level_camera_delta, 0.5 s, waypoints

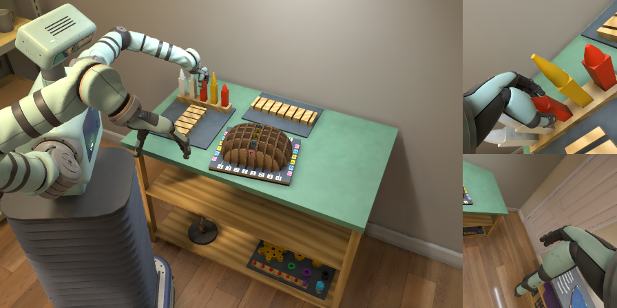R -145 589 663, 0 100 0, 100 0 6, 81, tips 13 -10 103, 18 89 104, 3 90 105. L -130 1067 1663, 0 100 0, -36 0 -93, 37, tips 13 -15 105, 18 -64 106, 4 -64 106. Base. Camera 1190, 0 67 74, 100 0 0

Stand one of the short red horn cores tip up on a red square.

R500500500 L500500500500500500471t500489500i500511500m500509500 B500500500
